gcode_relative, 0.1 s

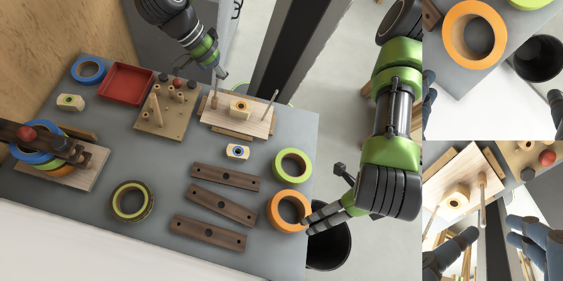R 438 -81 1025, -41 2 -91, -15 -99 4, 31, tips 0 -25 145, 12 23 147, -12 23 147. L 567 369 948, 17 -1 -98, -84 51 -16, 126, tips 0 75 145, 12 -74 147, -12 -74 147. Base. Camera 820 149 1521, -38 -20 -91, -58 82 6

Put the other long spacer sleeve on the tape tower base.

T1 G91 G1 X4.5 Y-11.6 Z-4.9 A-0.2 B-1.8 C-2.8 S30.6
